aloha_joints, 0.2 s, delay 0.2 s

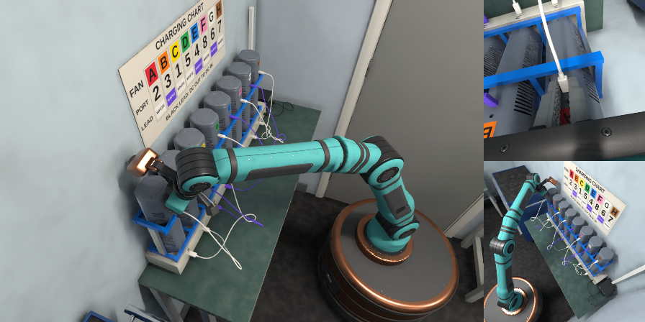R joints -49 26 51 -15 84 40, 698 637 1107, 39 5 -92, -14 99 0, 12. Camera 308 947 1833, 33 -57 -75, -87 -50 0
[-0.850, 0.456, 0.895, -0.264, 1.473, 0.690, 0.11]

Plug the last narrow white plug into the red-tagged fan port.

[-0.853, 0.454, 0.885, -0.264, 1.487, 0.689, 0.31]
